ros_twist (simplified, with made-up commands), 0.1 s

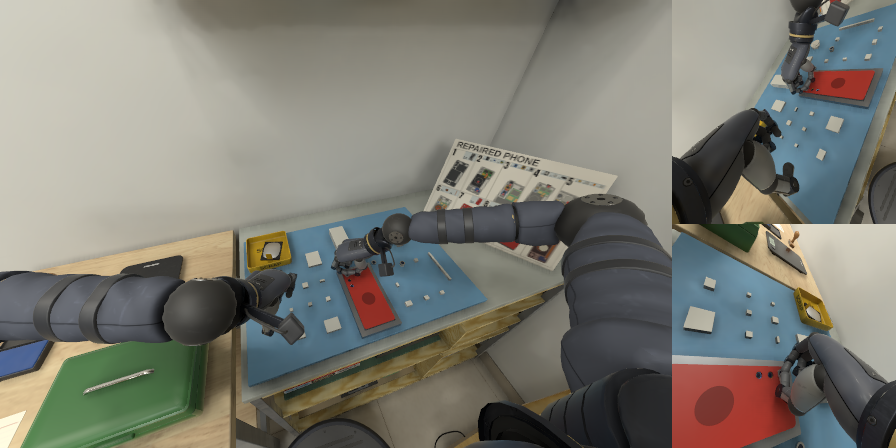R 488 -142 909, 2 3 -100, 44 90 4, 0, tips 17 39 104, 20 50 105, 7 44 71, -10 40 63, -21 39 57. L 367 33 1015, 0 0 -100, -86 51 0, 28, tips 16 -17 107, 16 -77 107, 6 -43 74, -10 -40 66, -21 -39 60. Base. Camera 127 -20 1457, 71 -18 -68, -24 -97 0

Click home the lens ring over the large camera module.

right_twist: {linear: {x: 0.001, y: 0.002, z: 0.048}, angular: {x: 0.00, y: 0.00, z: 0.00}}
right_gripper: {position: 0.000}
right_thumb: {thumb_x: 0.000, thumb_y: 0.000, thumb_z: 0.000}
right_index: {index_x: 0.000, index_y: 0.000, index_z: 0.000}
right_middle: {middle_x: 0.000, middle_y: 0.000, middle_z: 0.000}
right_ring: {ring_x: 0.000, ring_y: 0.000, ring_z: 0.000}
right_little: {little_x: 0.001, little_y: -0.010, little_z: 0.004}
left_twist: {linear: {x: 0.000, y: 0.000, z: 0.000}, angular: {x: 0.00, y: 0.00, z: 0.00}}
left_gripper: {position: 0.028}
left_thumb: {thumb_x: 0.000, thumb_y: 0.000, thumb_z: 0.000}
left_index: {index_x: 0.000, index_y: 0.000, index_z: 0.000}
left_middle: {middle_x: 0.000, middle_y: 0.000, middle_z: 0.000}
left_ring: {ring_x: 0.000, ring_y: 0.000, ring_z: 0.000}
left_little: {little_x: 0.000, little_y: 0.000, little_z: 0.000}
cmd_vel: {linear: {x: 0.000, y: 0.000}, angular: {z: 0.00}}
